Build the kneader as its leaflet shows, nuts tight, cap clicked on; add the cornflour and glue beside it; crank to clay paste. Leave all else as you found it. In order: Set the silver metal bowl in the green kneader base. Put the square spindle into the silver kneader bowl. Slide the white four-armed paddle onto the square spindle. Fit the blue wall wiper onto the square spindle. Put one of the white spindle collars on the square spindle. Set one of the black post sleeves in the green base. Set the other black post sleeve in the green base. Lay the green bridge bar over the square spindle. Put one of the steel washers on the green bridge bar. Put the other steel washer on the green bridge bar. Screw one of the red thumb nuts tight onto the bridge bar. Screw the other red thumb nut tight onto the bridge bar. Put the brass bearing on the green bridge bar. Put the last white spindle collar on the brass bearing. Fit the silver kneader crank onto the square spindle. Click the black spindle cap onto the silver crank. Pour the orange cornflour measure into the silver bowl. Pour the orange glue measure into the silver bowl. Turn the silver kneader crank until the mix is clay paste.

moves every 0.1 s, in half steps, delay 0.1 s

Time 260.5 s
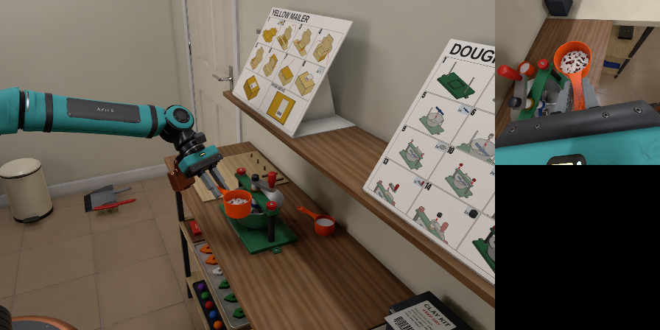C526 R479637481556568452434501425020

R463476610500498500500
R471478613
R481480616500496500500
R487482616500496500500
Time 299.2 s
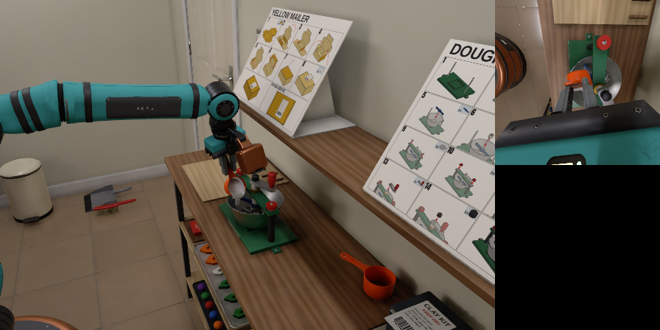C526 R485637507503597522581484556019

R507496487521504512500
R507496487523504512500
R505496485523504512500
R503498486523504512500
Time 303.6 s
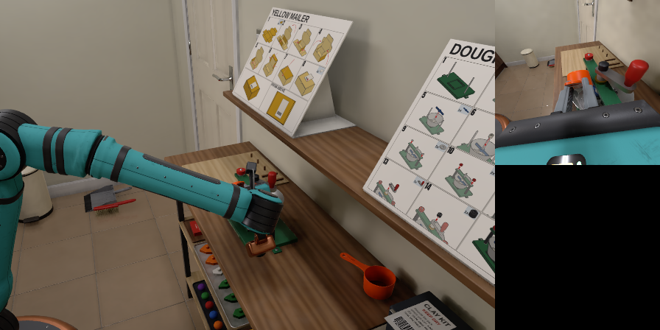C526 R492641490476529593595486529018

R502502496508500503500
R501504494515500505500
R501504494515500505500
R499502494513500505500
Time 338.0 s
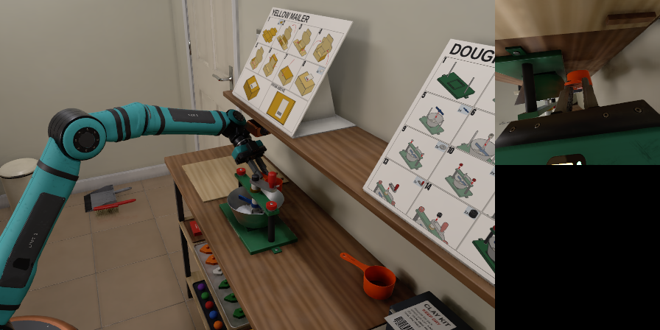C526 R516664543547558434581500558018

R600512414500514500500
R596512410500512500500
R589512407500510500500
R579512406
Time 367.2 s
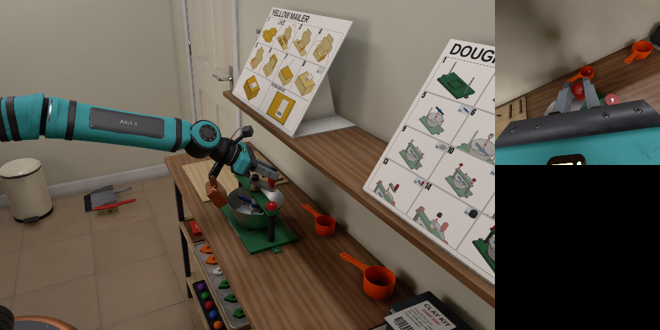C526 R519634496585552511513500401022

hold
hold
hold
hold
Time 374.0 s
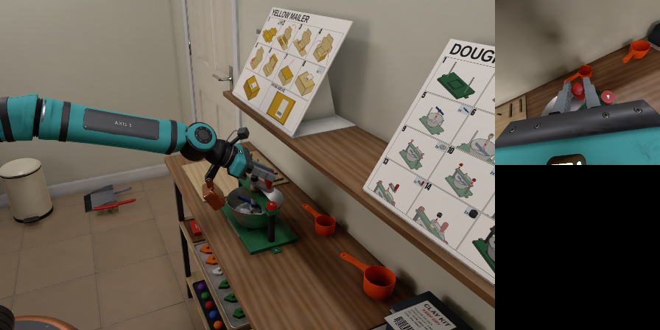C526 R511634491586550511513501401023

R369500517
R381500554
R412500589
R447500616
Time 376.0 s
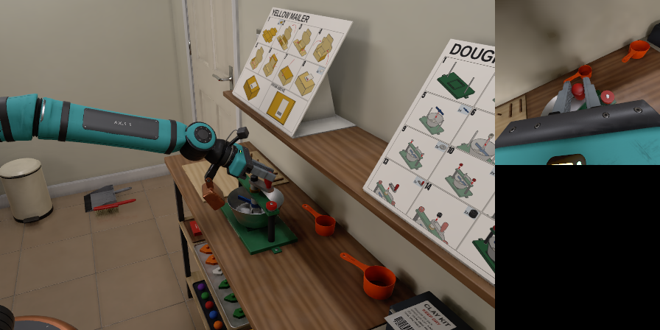C526 R515634493585551511513501401023

hold
R496498498
hold
hold
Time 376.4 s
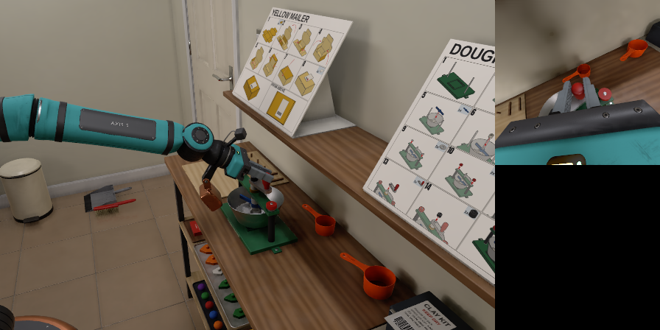C526 R514634493585551511513501401023

hold
hold
hold
hold
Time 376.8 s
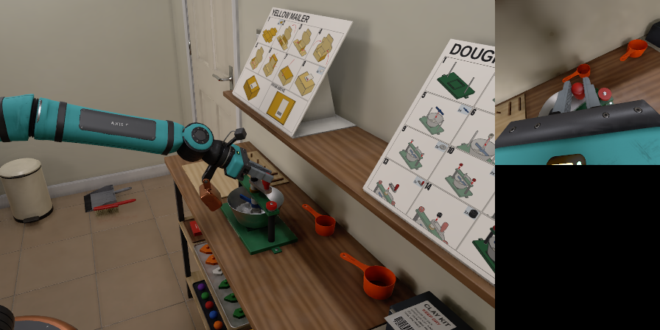C526 R514634493585551511513501401023

hold
hold
hold
hold
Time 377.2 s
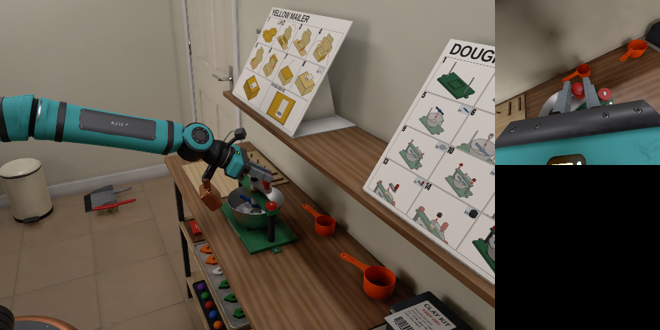C526 R514634493585551511513500401023

hold
hold
hold
hold
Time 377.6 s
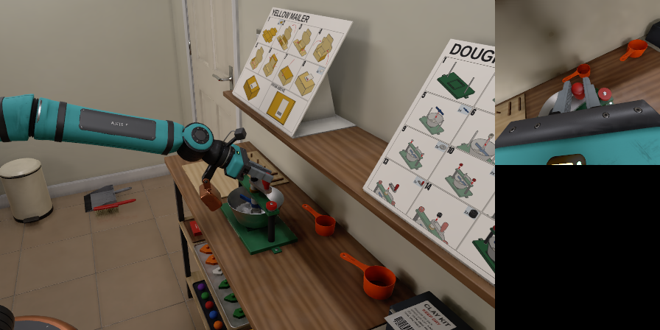C526 R514634493585551511513500401023

hold
hold
hold
hold
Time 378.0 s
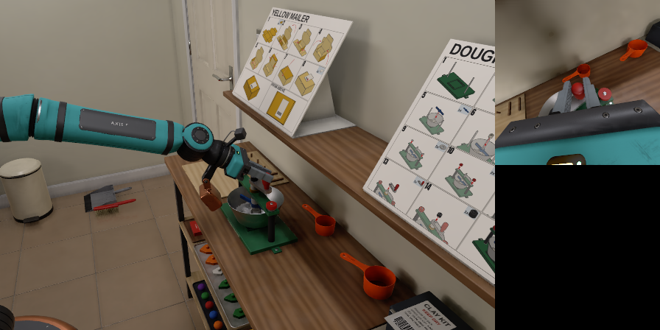C526 R514634493585551511513500401023

hold
hold
hold
hold
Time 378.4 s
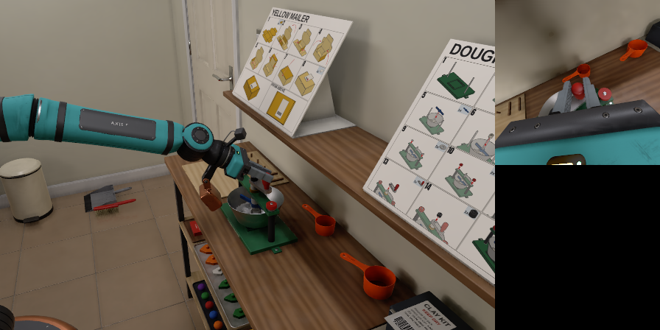C526 R514634493585551511513500401023

hold
hold
hold
hold
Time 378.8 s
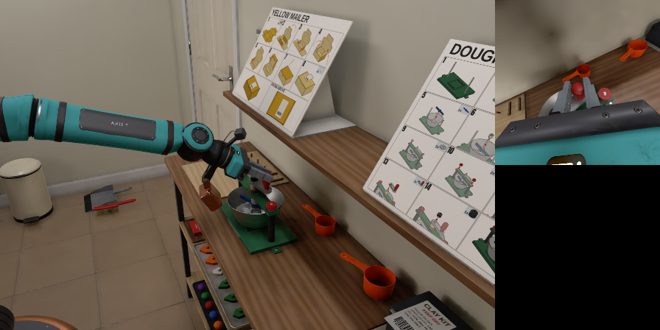C526 R514634493585551511513500401023

hold
hold
hold
hold
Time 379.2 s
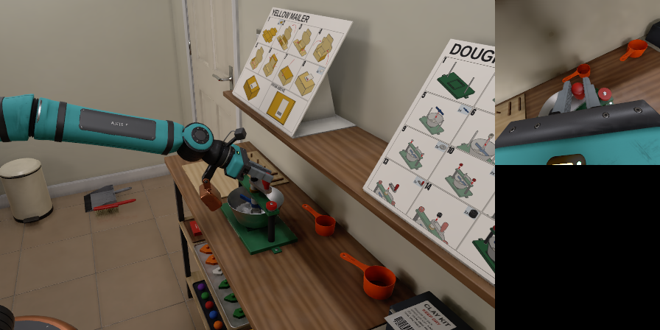C526 R514634493585551511513500401023

hold
hold
hold
hold
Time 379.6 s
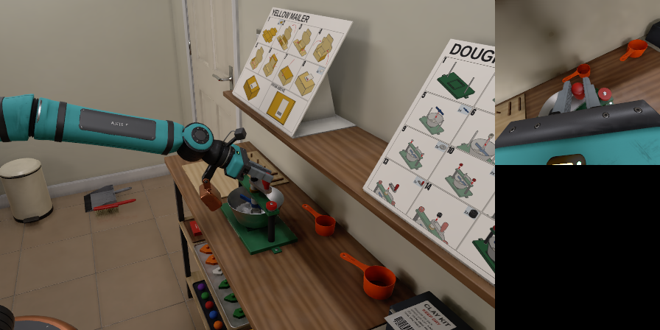C526 R514634493585551511513500401023

hold
hold
hold
R496498498
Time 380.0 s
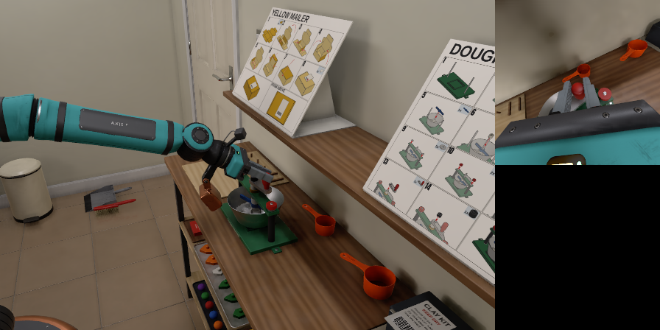C526 R514634493585551511513500401023

R487498495
R475498490
R454498486
R432498487
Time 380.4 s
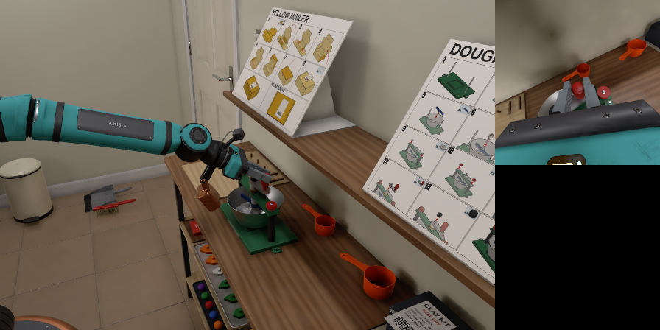C526 R512634492586551511513501401023

R405498497
R387498517
R389498553
R408500587
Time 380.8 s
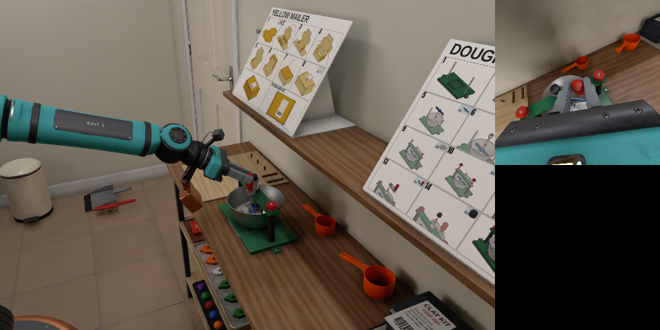C526 R496634493586551510512500401024

R449498616
R490498628
R540500623
R581502605
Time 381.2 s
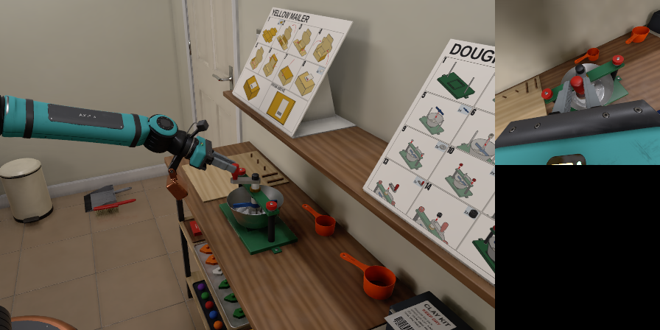C526 R490634512585551510512500401023

R611500571
R628498536
R632496491
R622496454
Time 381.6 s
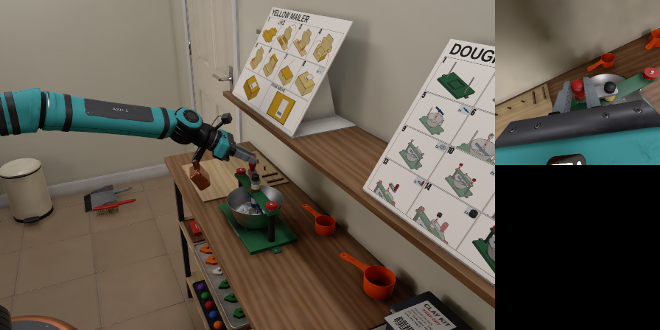C526 R509634521585552510512500401023

R596494416
R564494389
R518496374
R473496370
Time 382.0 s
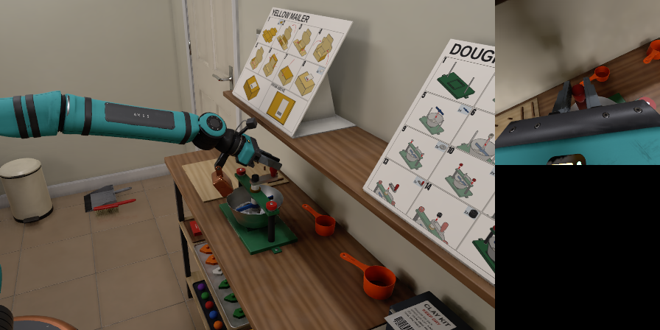C526 R522634506585551512513501401023

R427496391
R393498418
R373500456
R367500493
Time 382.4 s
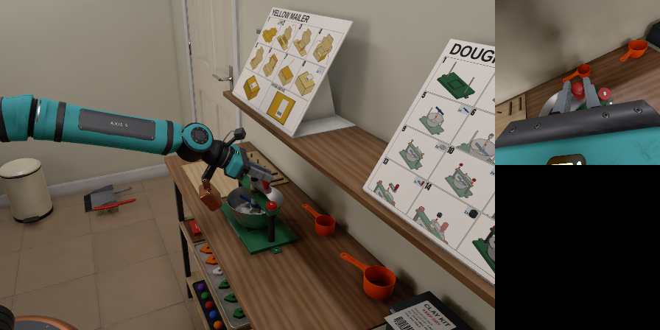C526 R509634491586550511513501401023

R375500534
R390500571
R426500604
R464498624
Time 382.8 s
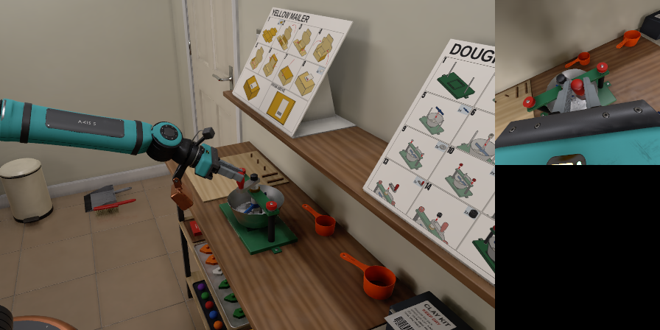C526 R490634498585551510512500401023

R515498629
R558500619
R597502589
R622500556
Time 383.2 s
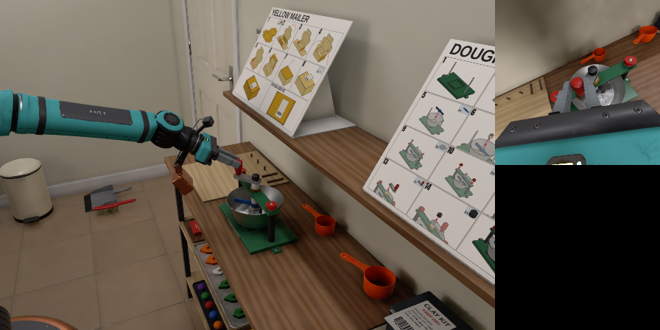C526 R495634518585552510512500401023

R632498513
R630496477
R610494435
R583494403
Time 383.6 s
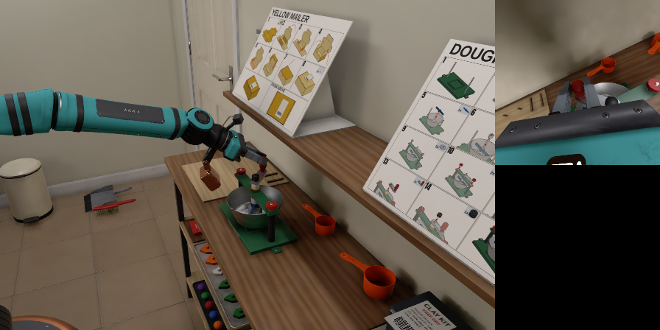C526 R516634518585552511513500401023

R542494379
R501496371
R452496380
R412496400
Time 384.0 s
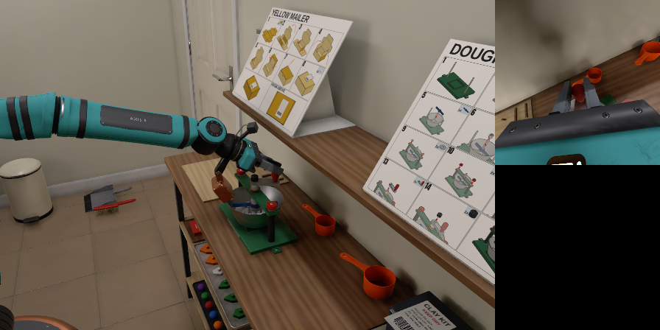C526 R520634499585551512513501401023

R381498435
R369498471
R369500515
R378500552
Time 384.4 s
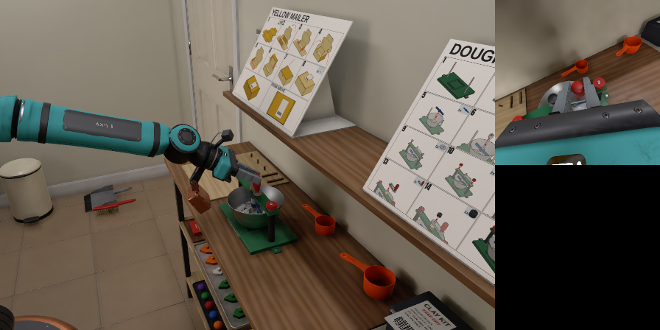C526 R501634491586550511513500401023

R406500588
R441500614
R490500628
R535500627
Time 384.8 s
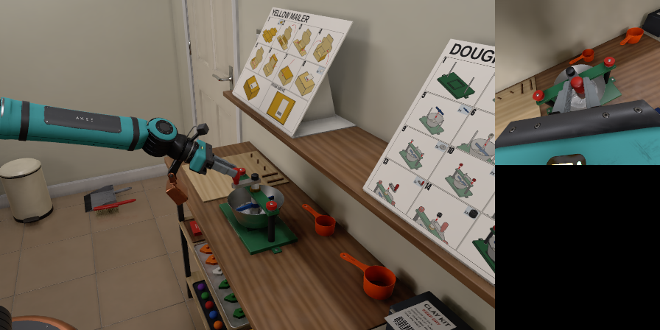C526 R488633506585551509511500401023

R581502607
R610500578
R630498537
R633496499
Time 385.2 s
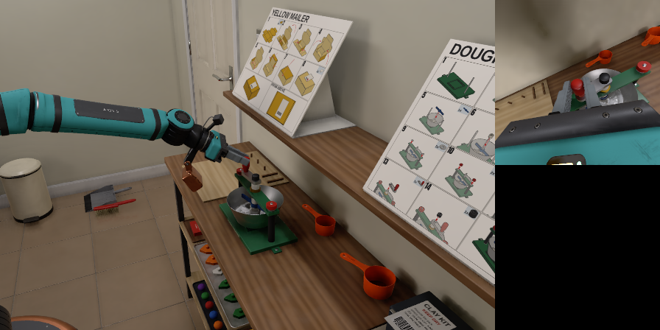C526 R503634521585552510512500401023

R620496456
R601494420
R564494389
R526496371
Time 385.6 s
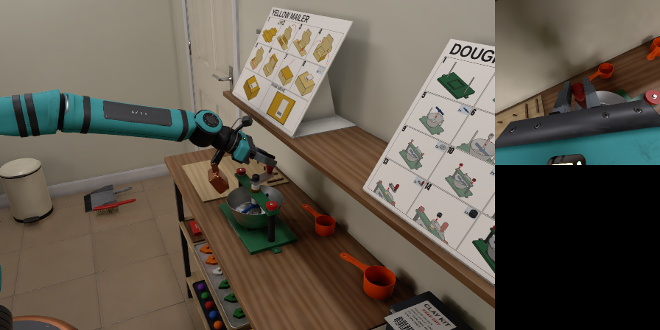C526 R521634512585551511513501401023

R474496374
R433496388
R396496420
R375498450
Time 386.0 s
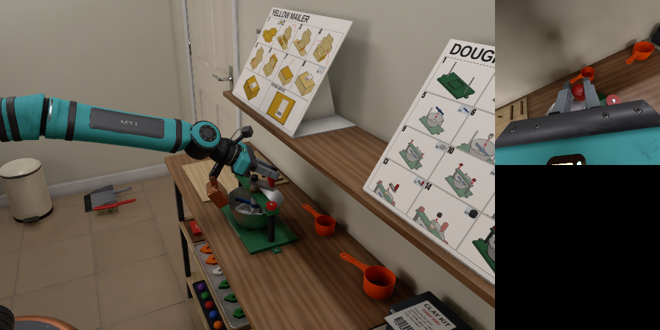C526 R515634493586551511513501401023

R367500493
R368500529
R390500571
R422498602
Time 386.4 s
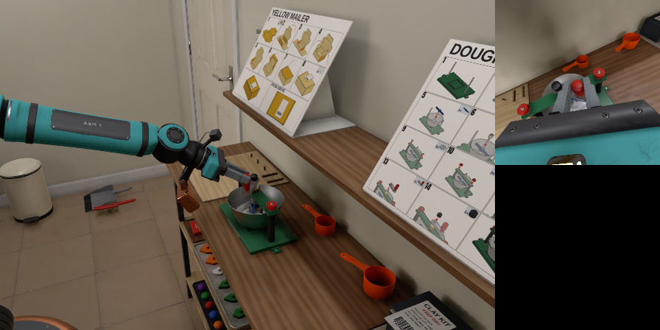C526 R494634494586551510512500401023

R466498624
R509498630
R558500617
R594502593
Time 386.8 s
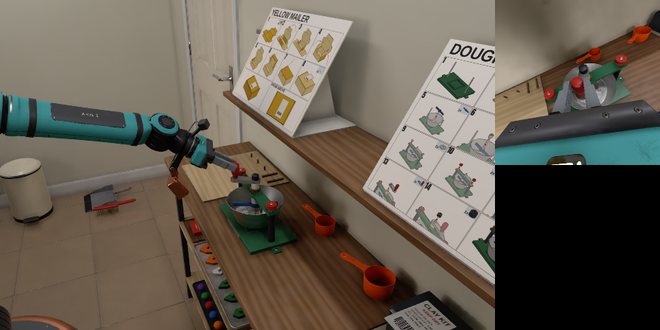C526 R491634514585551510512500401023

R618500557
R631498519
R628496477
R615494439
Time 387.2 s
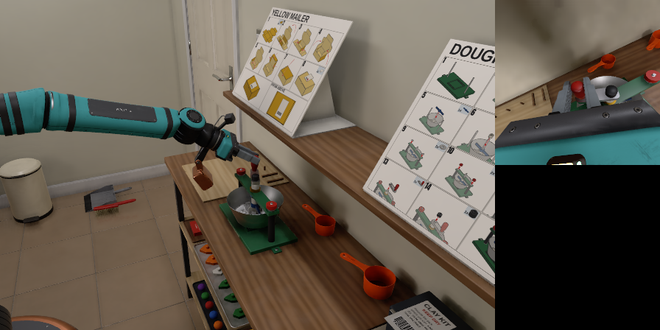C526 R511634521585552510512500401023

R583494403
R546494379
R495496372
R454496380
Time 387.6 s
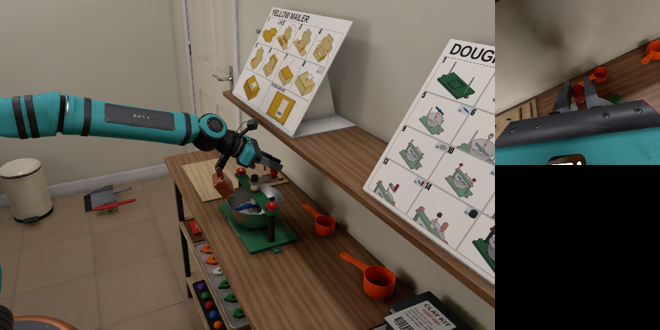C526 R522634504585551512513501401023

R427498409
R418498440
R426500467
R442500484
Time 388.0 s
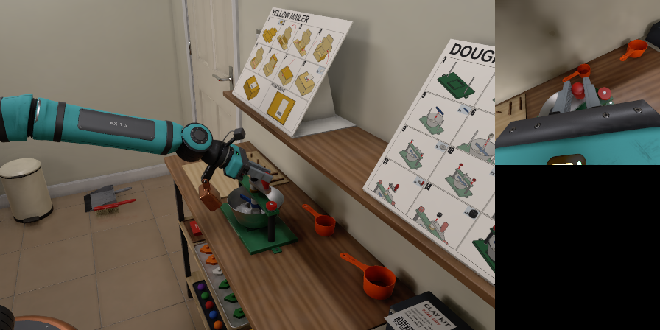C526 R511634491586551511513501401023

R463500494
hold
hold
hold
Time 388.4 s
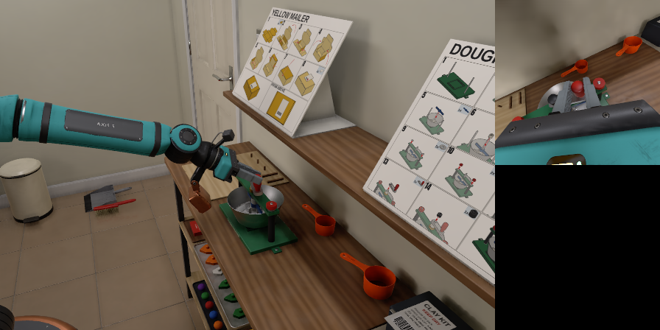C526 R507634490585551511512500401023

hold
hold
hold
R486498501
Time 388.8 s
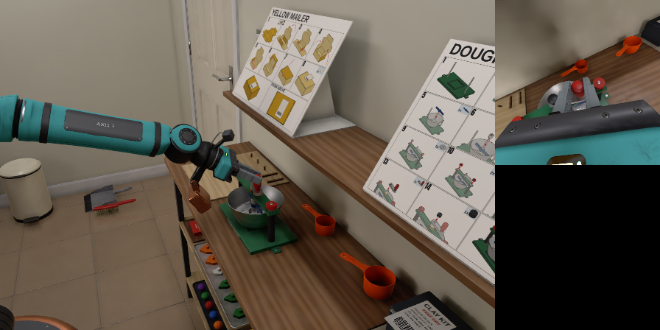C526 R507634490585551511512500401023

R474498501
R452498505
R433498513
R415498538
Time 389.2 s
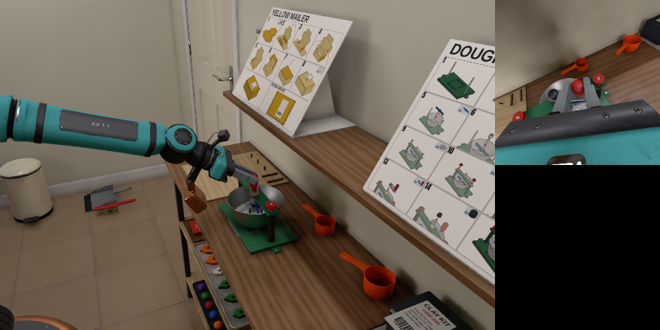C526 R501634491585551511512500401023

R410498567
R432498601
R466498624
R514498627
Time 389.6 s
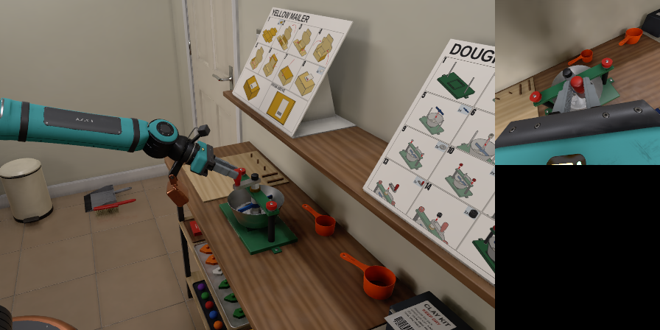C526 R489634503585551509511499401023

R558500619
R595500589
R620498557
R630496513
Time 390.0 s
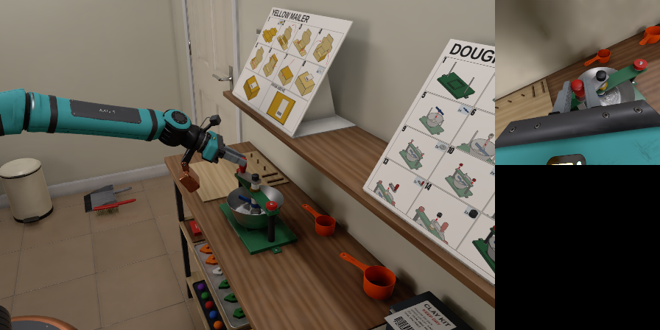C526 R501634520585552510512500401023

R628496475
R608496435
R583494401
R540494377
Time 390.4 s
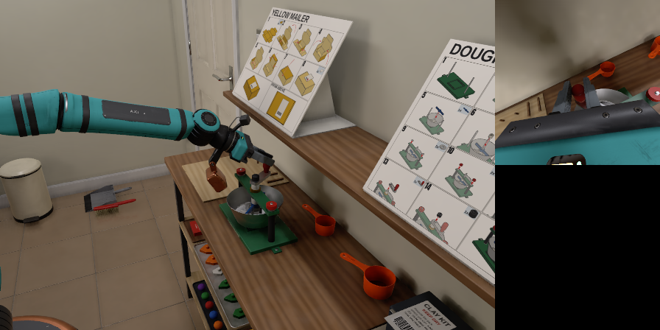C526 R520634514585551511513501401023

R499496367
R448496378
R412498402
R381498437
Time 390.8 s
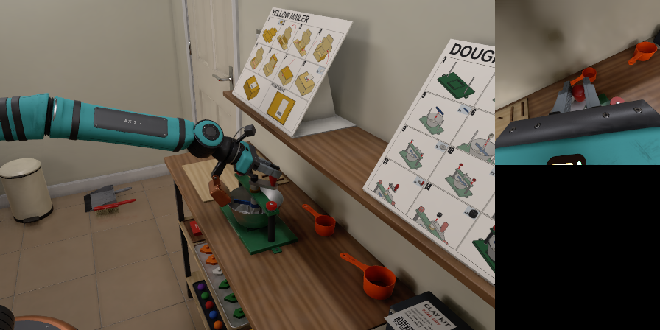C526 R517634494586550512513501401023

R369498471
R369500513
R378500552
R408500587
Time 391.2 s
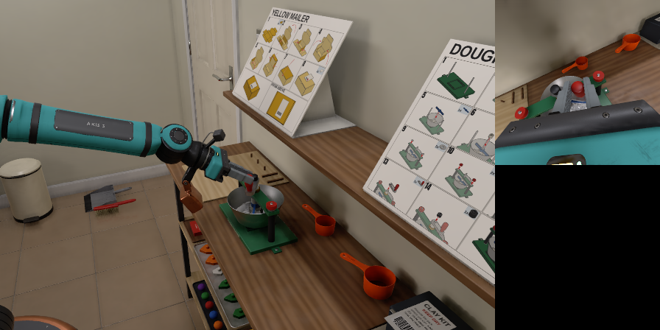C526 R496634493586551511512500401023

R441498614
R490498628
R532498625
R577500605
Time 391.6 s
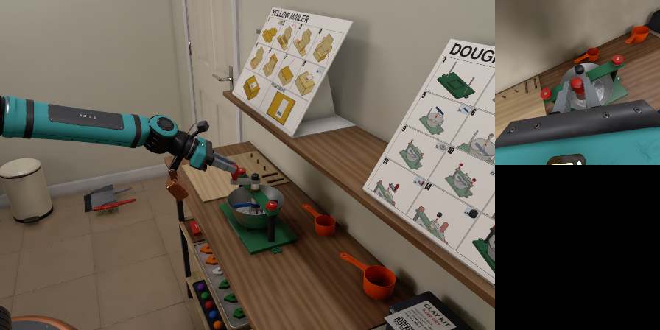C526 R490634511585551510512500401023

R608498576
R628498534
R632496497
R620496454
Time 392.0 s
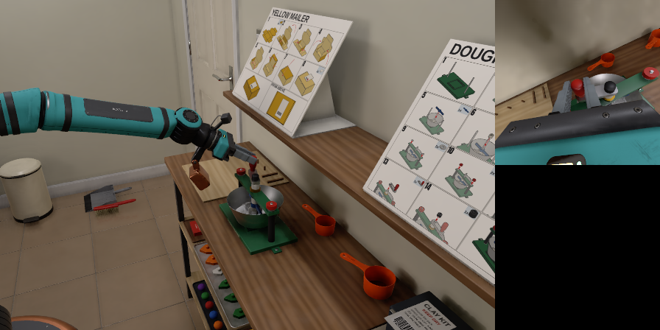C526 R509634521585552510512500401023

R599494420
R562494389
R526494373
R476496374
